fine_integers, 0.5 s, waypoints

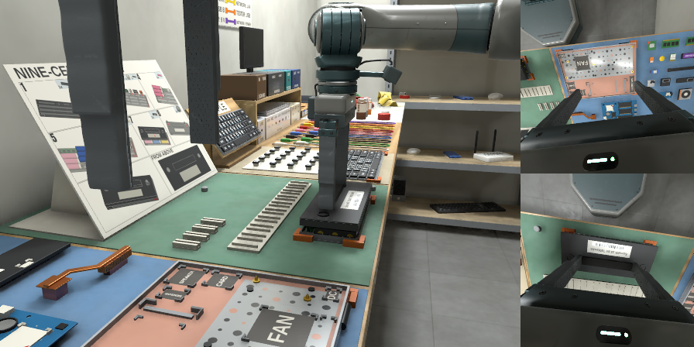R 462 40 49, 0 0 -100, 4 100 0, 119. L 530 496 214, 0 0 -100, 0 100 0, 128. Base. Camera 376 781 277, 27 -93 -26, -96 -28 -1
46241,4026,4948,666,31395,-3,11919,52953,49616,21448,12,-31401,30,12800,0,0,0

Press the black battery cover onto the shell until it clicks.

46273,4099,3689,551,31477,3,11065,52952,49601,21454,11,-31394,24,12800,-11,-6,0
